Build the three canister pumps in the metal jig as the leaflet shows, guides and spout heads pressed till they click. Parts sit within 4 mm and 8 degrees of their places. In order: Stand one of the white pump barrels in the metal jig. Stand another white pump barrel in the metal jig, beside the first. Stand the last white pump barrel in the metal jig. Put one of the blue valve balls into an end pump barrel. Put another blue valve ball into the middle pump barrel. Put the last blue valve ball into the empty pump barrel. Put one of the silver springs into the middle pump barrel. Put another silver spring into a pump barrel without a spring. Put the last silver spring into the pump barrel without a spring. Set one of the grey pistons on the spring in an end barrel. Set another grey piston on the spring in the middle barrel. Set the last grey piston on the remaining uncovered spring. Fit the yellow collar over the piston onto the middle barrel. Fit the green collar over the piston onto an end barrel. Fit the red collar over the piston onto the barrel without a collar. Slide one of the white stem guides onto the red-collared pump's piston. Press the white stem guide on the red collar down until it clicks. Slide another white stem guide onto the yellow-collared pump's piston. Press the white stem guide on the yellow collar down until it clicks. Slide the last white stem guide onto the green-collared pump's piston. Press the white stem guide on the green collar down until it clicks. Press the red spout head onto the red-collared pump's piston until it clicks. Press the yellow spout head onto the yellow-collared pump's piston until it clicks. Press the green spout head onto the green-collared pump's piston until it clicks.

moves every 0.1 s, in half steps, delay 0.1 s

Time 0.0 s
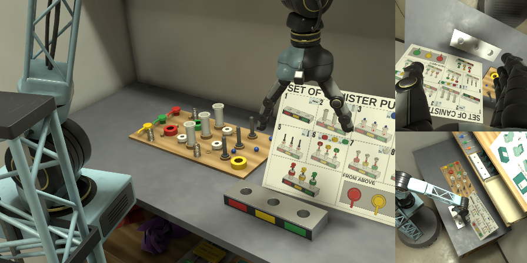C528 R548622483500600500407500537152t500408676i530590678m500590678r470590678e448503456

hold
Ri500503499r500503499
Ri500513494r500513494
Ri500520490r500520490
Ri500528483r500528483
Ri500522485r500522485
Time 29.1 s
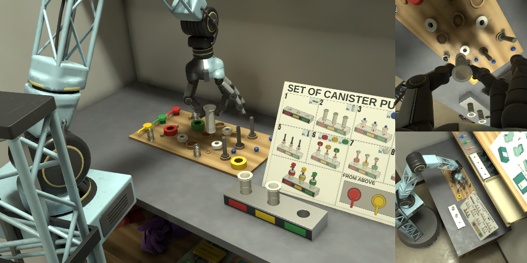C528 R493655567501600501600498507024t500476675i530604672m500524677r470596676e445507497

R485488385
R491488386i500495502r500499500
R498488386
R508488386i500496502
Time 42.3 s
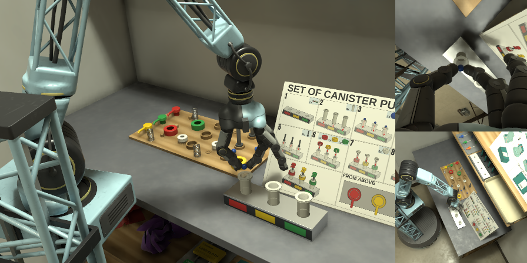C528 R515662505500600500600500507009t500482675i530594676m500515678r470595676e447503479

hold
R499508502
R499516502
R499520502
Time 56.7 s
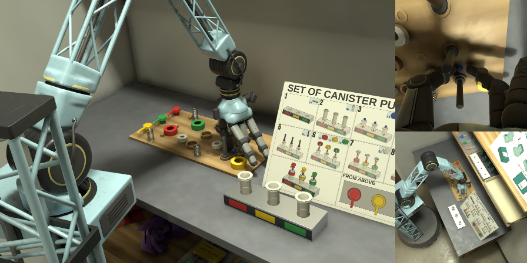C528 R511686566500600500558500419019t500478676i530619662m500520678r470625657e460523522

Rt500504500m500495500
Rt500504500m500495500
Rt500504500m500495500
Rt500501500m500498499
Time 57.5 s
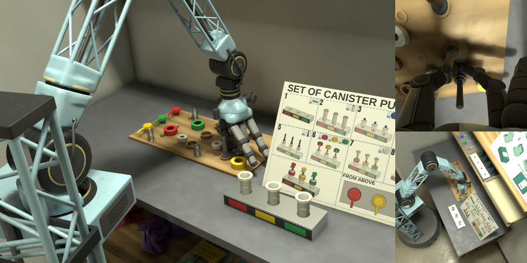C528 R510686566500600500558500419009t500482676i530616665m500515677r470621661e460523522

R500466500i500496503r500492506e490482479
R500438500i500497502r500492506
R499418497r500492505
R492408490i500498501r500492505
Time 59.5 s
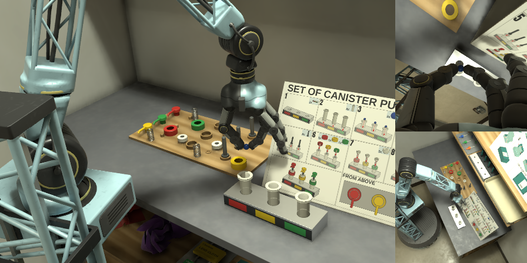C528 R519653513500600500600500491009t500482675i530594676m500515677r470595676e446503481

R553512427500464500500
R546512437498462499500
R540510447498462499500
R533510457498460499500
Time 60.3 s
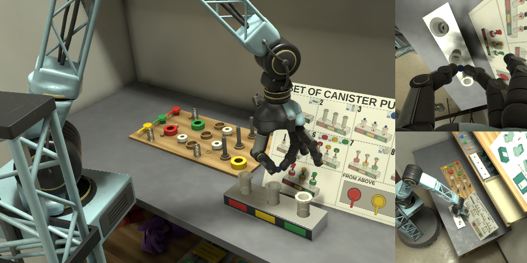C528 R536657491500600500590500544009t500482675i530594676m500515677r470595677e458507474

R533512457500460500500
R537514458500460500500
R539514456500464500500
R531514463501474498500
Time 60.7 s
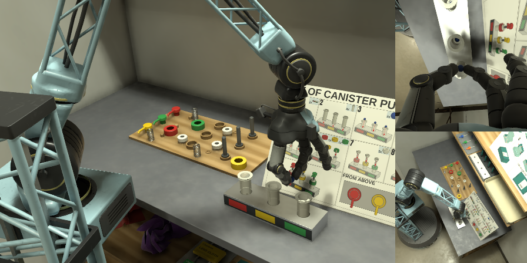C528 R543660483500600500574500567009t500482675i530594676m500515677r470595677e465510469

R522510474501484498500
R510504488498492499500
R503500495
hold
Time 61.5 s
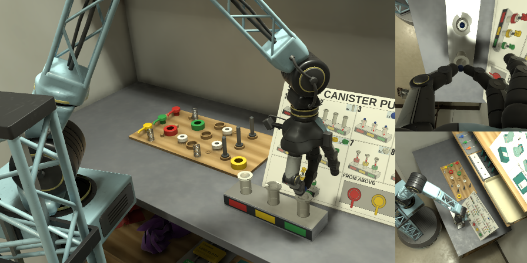C528 R547663478500600500566500575009t500482675i530594676m500515677r470595677e468511467

R499516502
R500510500
R500504500
R500500500
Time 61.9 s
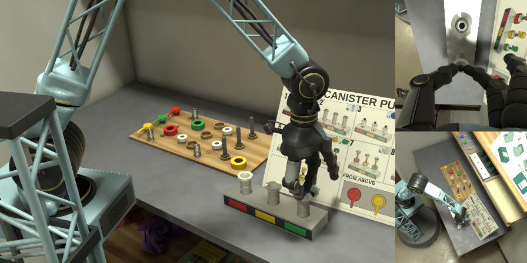C528 R547665478500600500567500575009t500482675i530594676m500515677r470595677e470512468

R500500500502500501500
hold
R500500500
hold
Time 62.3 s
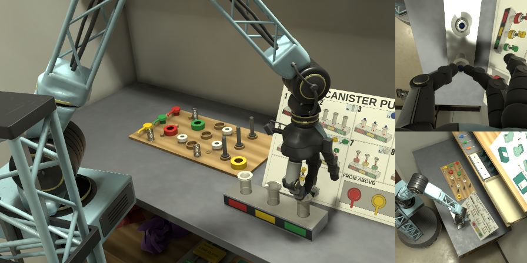C528 R547665478500600500567500575009t500482675i530594676m500515677r470595677e470512467

hold
Rt500506498m500492497
R500498500t500502499m500497499
Rt500499500m500501500
hold
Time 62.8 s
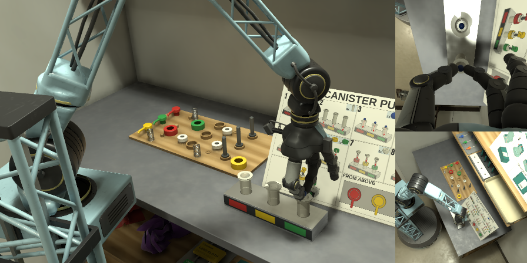C528 R547665478500600500567500575010t500482675i530594676m500515678r470595677e470512467

Rt500499500m500501500
Rt500499500
Rt500496500m500503500
Rt500493500i500510495m500507500r500510495
Rt500494500i500520489r500517491
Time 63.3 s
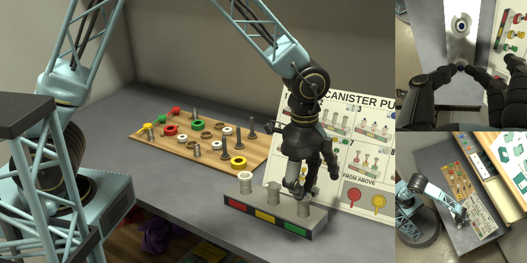C528 R547665478500600500567500575015t500479676i530595676m500518678r470595676e470512467

R497498501t500499500i500520489m500502500r500521487
R487494506t500498500i500515490m500503500r500518487
R472490513t500495500i500512491m500505500r500513490
R446488527t500494500i500509493m500506500r500508493
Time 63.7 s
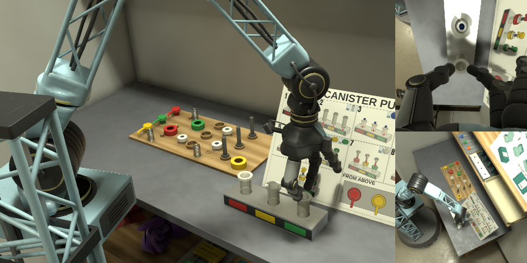C528 R546664479500600500567500575025t500475676i530616664m500523678r470618663e468511468

R421490539500498500500i500506495r500504496
R402492548r500501499
R394494552i500501499r500505496
R393496554i500504497r500505496
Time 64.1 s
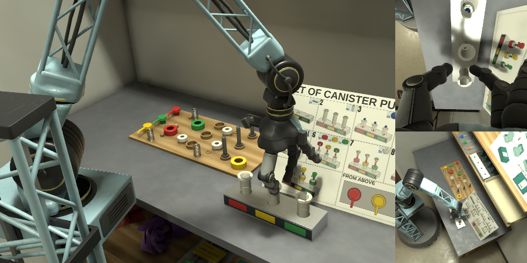C528 R529663487500600500566500575035t500470676i530622660m500528678r470620661e455505471

R394498555
R396498556i500502498
R398498560
R402502569
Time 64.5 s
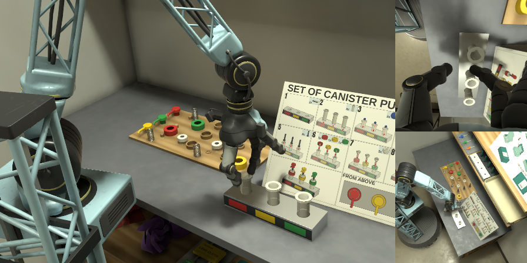C528 R508662498501600500566500575035t500469676i530625657m500528678r470623658e442501474

R411506578r500502498
R422508590502498501500
R433510597
R448514605
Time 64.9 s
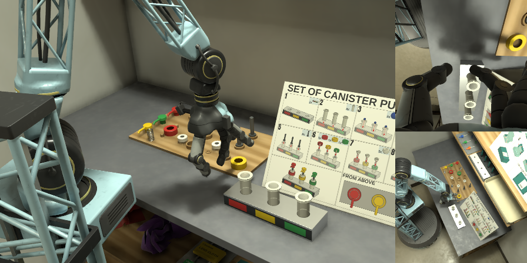C528 R491664514501600500565500576035t500469676i530625657m500528678r470623659e436500478

R464518610e534514544
R479522616e545520551
R487522618
R491522619
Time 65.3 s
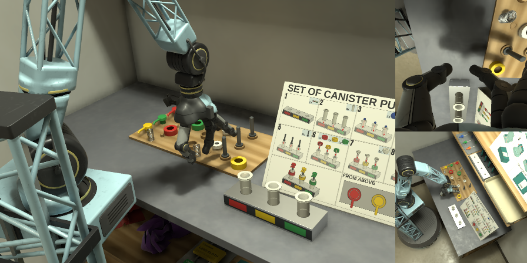C528 R484667536500600499565500576035t500469676i530625657m500528678r470623659e443504489

R491522616500498500500
R492522610
R493520598
R496514572
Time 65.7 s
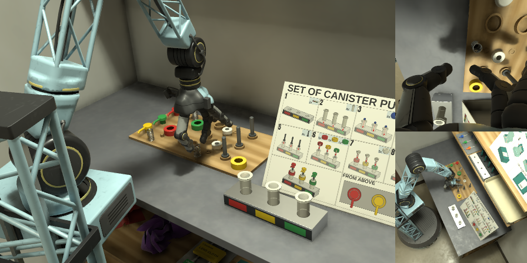C528 R482672559500600499565501576035t500469676i530625657m500528678r470623659e450510504

R497506544
R500502519
R498500506503500499500
hold
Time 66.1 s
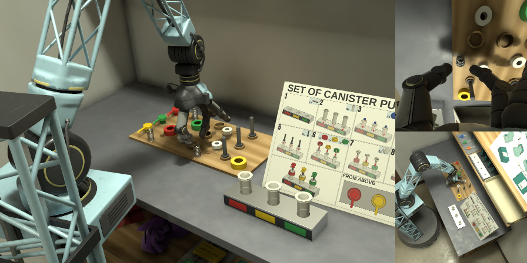C528 R482673568500600499565501576035t500469676i530625657m500528678r470623659e451512507

hold
R499508497
R497518498
R497530498
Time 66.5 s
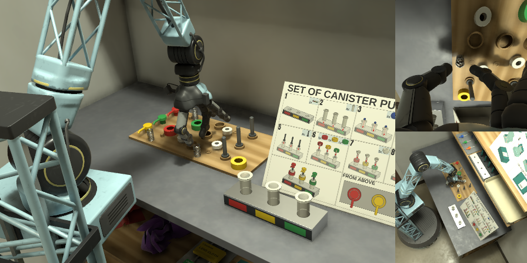C528 R481674567500600500565500576035t500469676i530625657m500528678r470623659e451512508

R498534499t500501500m500498500r500502498
R499530497t500505500m500495500
R500522500
Rm500495500
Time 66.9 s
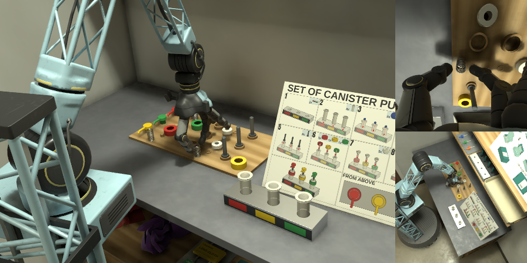C528 R481680567500600500565500576031t500472676i530625657m500526678r470622659e454515512

R500504500t500504500m500495500
R500500500t500504500m500495500
Rt500504500m500495500
Rt500504500m500495500
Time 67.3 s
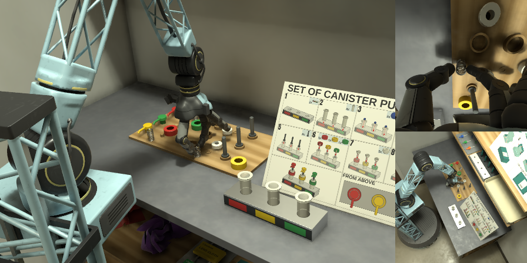C528 R481681567500600500565500576021t500476676i530625657m500520678r470622659e454515512

Rt500501500m500497499
Rt500505498i500495504m500491496r500500499
Rt500509496i500493506m500484493r500496503
Rt500511496i500493506m500483493r500493506
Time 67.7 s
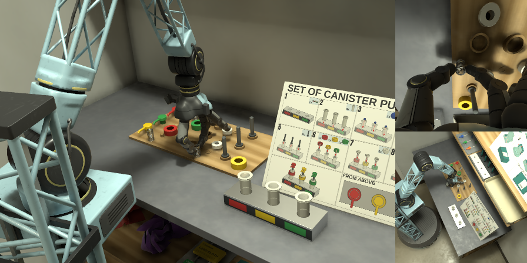C528 R481681567500600500565500576018t500477676i530623659m500518678r470620661e454515512

R500492500t500511496i500492506r500493505
R500480500i500492506r500495504
R502458494i500492506r500496503
R505438482i500492505r500494504
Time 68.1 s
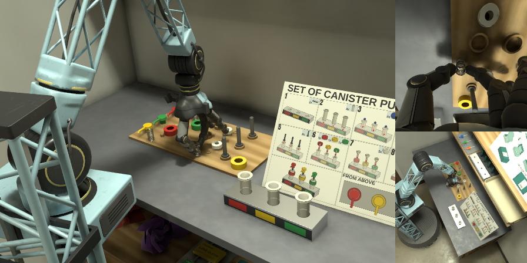C528 R481679567500600500565500576017t500478675i530613666m500518677r470611668e452513509

R511428457i500492505r500497502
R517432430i500492505
R521448406500500500500i500492505r500499501
R523464396
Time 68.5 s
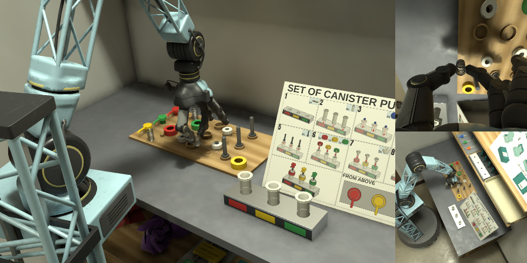C528 R484665557501600500565499576016t500478675i530604672m500518677r470607671e444505494

R525476389500498500500
R529484387r500501499
R533488388
R541490390
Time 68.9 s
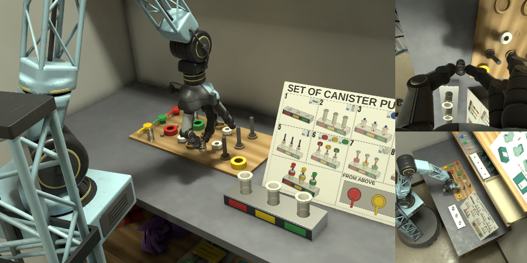C528 R489661535501600501564498577016t500478675i530599675m500518677r470606671e438501482

R551488397500500500500r500497502
R560490401
R571488410
R582490420498500499500
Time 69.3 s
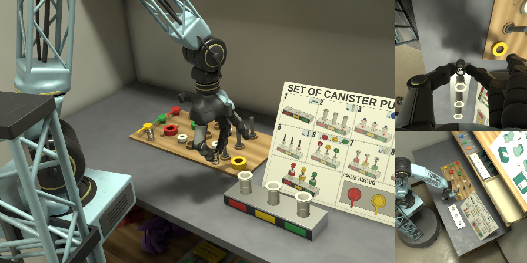C528 R499659514501600502564498577016t500478675i530599675m500518677r470605672e437500475

R591490428r500501499
R597492432e548512481
R596494438498498499500
R590496444r500498501
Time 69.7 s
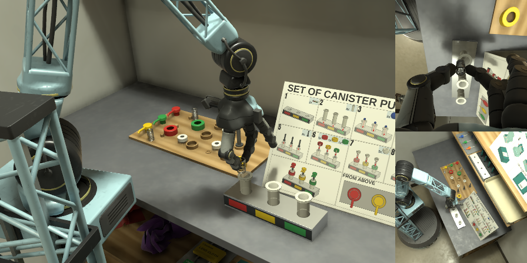C528 R517657500501600502564498577016t500478675i530599675m500518677r470605672e446503472

R572500456
R548506471r500496502
R525508483499500497500
hold
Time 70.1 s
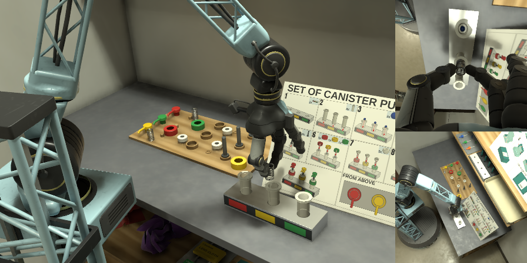C528 R530657492501600502563498578016t500478675i530599675m500518677r470602673e453505470

Rr500497501
hold
Rr500497501
R500502500r500496502
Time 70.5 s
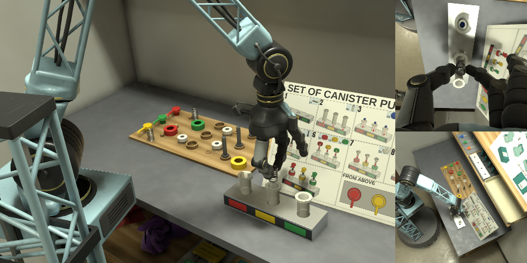C528 R531657491502600502563497578016t500478675i530599675m500518677r470598675e453505470

R500506500
R502514501502500501500
R502518501
R500522500
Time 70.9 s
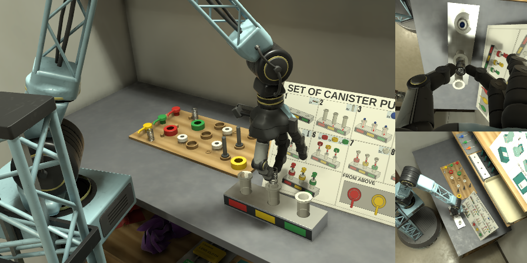C528 R531660491501600503563497578016t500478675i530599675m500518677r470595677e455506470

R498522499
R497522501
R500520500
R500516500
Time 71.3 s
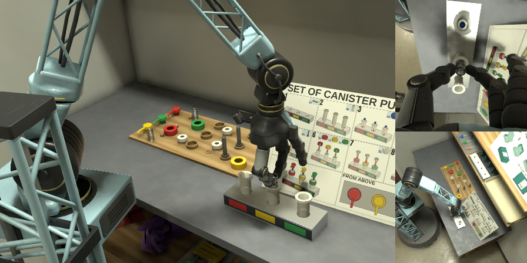C528 R531664491501600503563497578016t500478675i530599675m500518677r470595677e459507471

R500510500
hold
hold
hold
R500498500t500505498m500492497
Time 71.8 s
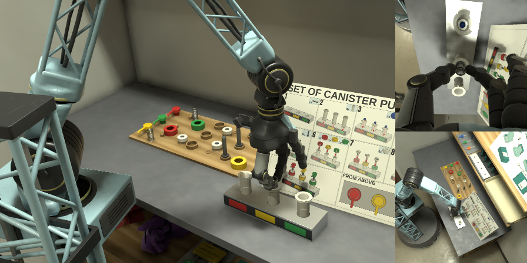C528 R531665491501600503563497578017t500478675i530599675m500518677r470595677e460508471

Rt500501500m500499500
R500498500t500499500m500501500
Rt500499500
Rt500499500m500500499
Rt500499500m500501500
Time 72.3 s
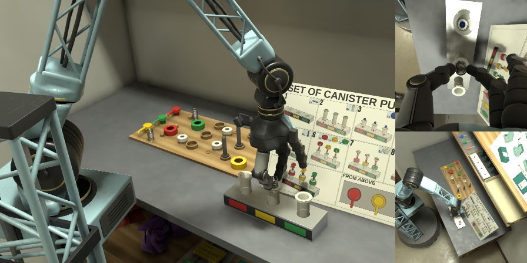C528 R531665491501600503563497578020t500476676i530599675m500520678r470595677e459507471

Rt500495500i500502499m500505500r500502499
R500496500t500497500i500506497m500504500r500507497
R500484500t500494500i500510494m500506500r500512494
R499464502i500513492m500505500r500517490
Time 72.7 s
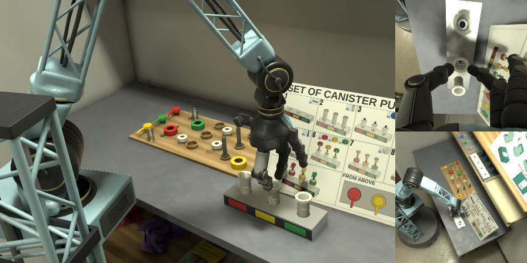C528 R531664491501600503563497578028t500473676i530604672m500524678r470601674e459507471

R493440507t500497500i500512492r500519487
R483426518i500511492
R461432541501500503500r500511491
R439448563i500506495r500507494
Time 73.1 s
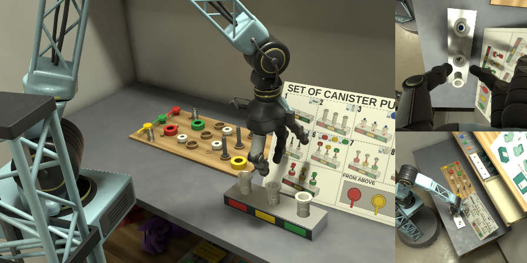C528 R527651495502600503563497578035t500470676i530618663m500528678r470619661e447503471

R427470579i500505495
R422486585i500505495r500503498
R425498592i500505496
R433504597
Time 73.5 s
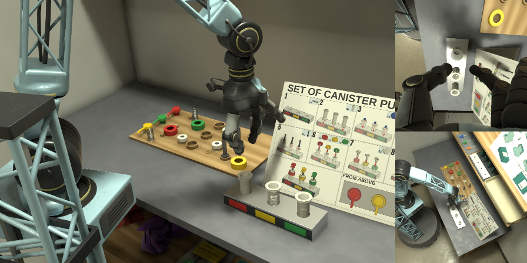C528 R513647512501600503563497578035t500470676i530619662m500528678r470625657e436500473

R442510603500500500500
R450514606i500504496
R457518608
R462518609501500503500i500503497
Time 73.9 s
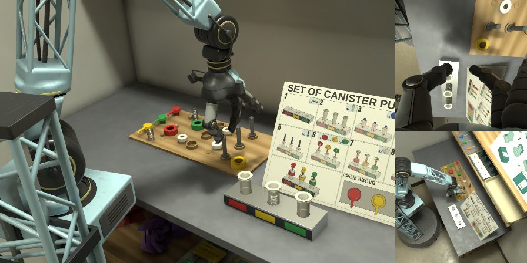C528 R502650533501600502563498577035t500470676i530622660m500528678r470625657e437501479

R465522611499502502500i500503497e542516545
R471522613e544520550
R474526612
R474526612
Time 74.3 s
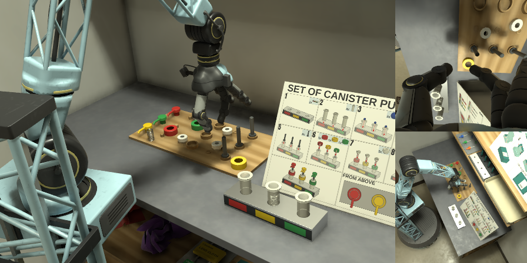C528 R496654555500600501564499577035t500470676i530621660m500528678r470625657e445505490

R474526612500500500500i500503497
R477526612
R476528613
R476528613i500503497
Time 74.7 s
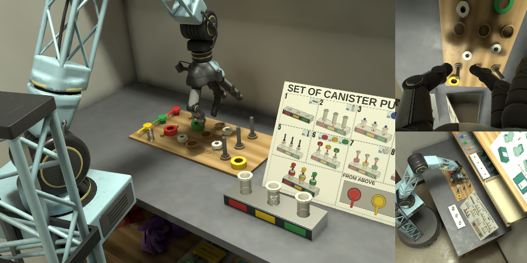C528 R491659578500600500564500577035t500470676i530620661m500528678r470625657e452511505

R475528611
R475528611i500503497
R477528612i500503497
R477528612501500498500i500506494
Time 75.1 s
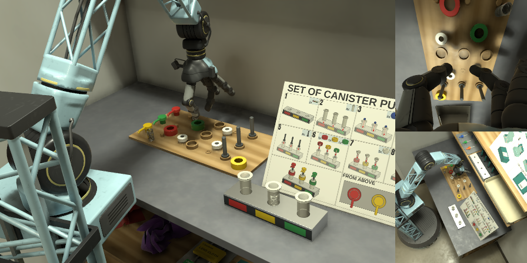C528 R486665601500600500564500577035t500470676i530618663m500528678r470625657e455520521

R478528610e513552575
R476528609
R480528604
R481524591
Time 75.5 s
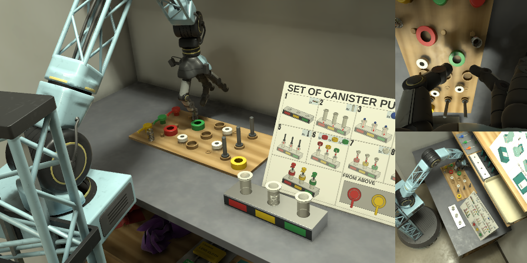C528 R482670623500600499564501577035t500470676i530619662m500528678r470625657e457531536

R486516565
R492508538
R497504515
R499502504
